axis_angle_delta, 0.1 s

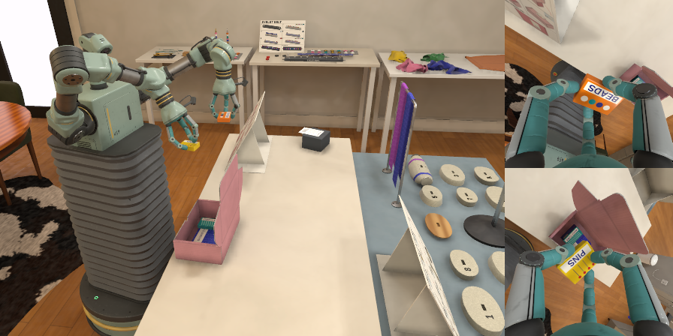R 484 -107 349, 53 0 -85, 42 -87 26, 34, tips 0 -33 146, 10 6 141, -26 16 146. L 486 174 349, 0 0 -100, 98 -22 0, 45, tips 0 32 147, 18 -15 144, -31 -19 147. Base. Camera 1159 -1204 942, -33 81 -48, 93 37 -2

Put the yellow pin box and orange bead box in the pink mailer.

right position: -0.1 0.0 0.0; rotation: -0.94 -0.32 0.09 0.1; gripper: 1.9; thumb: 0.0 1.0 -0.3; index: 0.0 0.0 0.0; middle: 0.8 -1.3 -0.4
left position: -0.1 0.0 0.0; rotation: -0.99 -0.16 -0.01 0.1; gripper: 3.0; thumb: 0.0 -1.1 -0.3; index: -0.1 0.0 0.0; middle: 1.1 1.4 -0.5
base: 1.9 -5.1 2.1
